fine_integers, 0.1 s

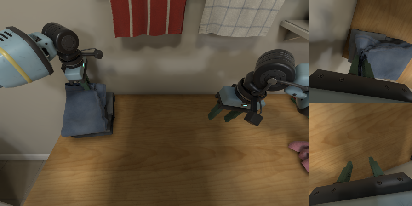R 501 -216 149, 17 20 -96, -1 98 21, 49. L 663 274 154, 21 2 -98, -97 -14 -21, 12. Base. Head 0 45. Camera 192 0 523, 71 0 -71, 0 -100 0
50107,-21638,14870,170,29571,3098,4902,66264,27362,15430,-22497,19534,-2109,1237,0,0,0,-9,7839

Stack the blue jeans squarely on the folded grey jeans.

50100,-21646,14871,170,29570,3105,4902,67164,27561,14130,-22515,19508,-2107,733,-6,-2,0,-9,7831
